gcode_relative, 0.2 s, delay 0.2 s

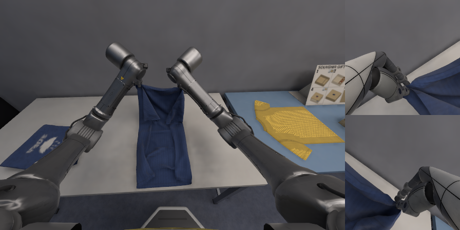R 741 -44 261, 9 0 -100, 99 7 9, 0, tips 17 43 134, 26 55 136, 3 48 133, -11 50 131. L 725 188 282, 9 1 -100, -99 -7 -9, 0, tips 17 -39 134, 25 -55 136, 4 -52 136, -11 -51 131. Base. Head 0 46. Camera 138 1 645, 69 0 -72, 0 -100 0

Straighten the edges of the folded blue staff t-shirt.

T1 G91 G1 X0.8 Y0.1 Z-0.5
T2 G91 G1 X0.8 Y0.2 Z-0.5
M100 (base) -28.4 -1.9 0.0
